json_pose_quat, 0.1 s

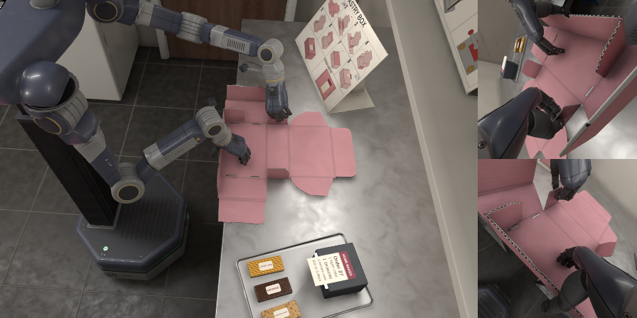R 468 -54 30, -27 1 -96, 93 25 -26, 83, tips 16 -3 124, 21 96 125, 4 95 125, -12 97 122, -28 97 106. L 637 113 62, 37 19 -91, 10 96 24, 0, tips 15 -40 124, 21 -55 125, 4 -52 125, -13 -48 122, -28 -50 110. Base. Camera 530 -801 1130, -2 56 -83, 100 6 2
{"right": {"position": [0.468, -0.054, 0.030], "rotation": [0.114, -0.607, -0.783, 0.079], "gripper": 0.083, "thumb": [0.016, -0.003, 0.124], "index": [0.021, 0.096, 0.125], "middle": [0.004, 0.095, 0.125], "ring": [-0.012, 0.097, 0.122], "little": [-0.028, 0.097, 0.106]}, "left": {"position": [0.637, 0.113, 0.062], "rotation": [0.182, 0.074, 0.974, 0.112], "gripper": 0.000, "thumb": [0.015, -0.040, 0.124], "index": [0.021, -0.055, 0.125], "middle": [0.004, -0.052, 0.125], "ring": [-0.013, -0.048, 0.122], "little": [-0.028, -0.050, 0.110]}, "base": [0.000, 0.000, 0.000]}

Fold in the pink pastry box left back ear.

{"right": {"position": [0.460, -0.056, 0.016], "rotation": [0.136, -0.608, -0.776, 0.102], "gripper": 0.082, "thumb": [0.015, -0.002, 0.124], "middle": [0.003, 0.092, 0.128]}, "left": {"position": [0.616, 0.111, 0.066], "rotation": [0.192, 0.084, 0.972, 0.108], "thumb": [0.017, -0.054, 0.118], "index": [0.020, -0.045, 0.122], "middle": [0.004, -0.049, 0.123], "ring": [-0.013, -0.049, 0.122], "little": [-0.028, -0.051, 0.109]}}
